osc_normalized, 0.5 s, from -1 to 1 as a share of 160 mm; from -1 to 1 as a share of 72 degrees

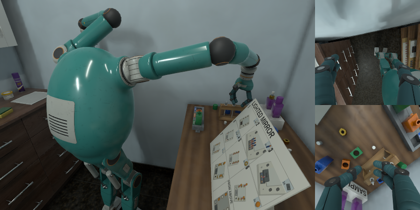R 391 -631 151, 12 5 -99, 43 90 10, 26, tips 0 -22 146, 12 21 147, -12 21 147. L 283 330 319, 0 0 -100, 0 -100 0, 126, tips 0 75 145, 12 -74 147, -12 -74 147. Base. Camera -540 -643 559, 78 44 -45, 48 -88 -3

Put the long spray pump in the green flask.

[0.165, 0.055, 0.052, 0.024, 0.011, -0.274, 0.59, 0.000, 0.000, 0.000, 0.000, 0.000, 0.000, 0.000, 0.000, 0.000, 0.000, 0.000, 0.000, 0.000, 0.000, 0.000, -1.00, 0.000, 0.000, 0.000, 0.000, 0.000, 0.000, 0.000, 0.000, 0.000, 0.000, 0.000, 0.000]
